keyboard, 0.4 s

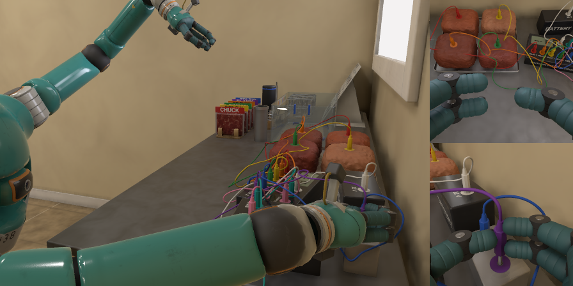R 233 252 507, 73 19 65, 68 -7 -73, 4, tips 0 -12 130, 12 9 131, -12 10 131. L -19 -2 1048, 69 66 -28, -38 0 -93, 22, tips 0 20 130, 12 -20 131, -12 -19 130. Base. Camera 346, 0 26 97, 100 1 0

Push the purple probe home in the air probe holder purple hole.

R> d2 r8 w1 z4 thumb 0 -25 15 index 0 23 10 middle 0 24 11 L> x1
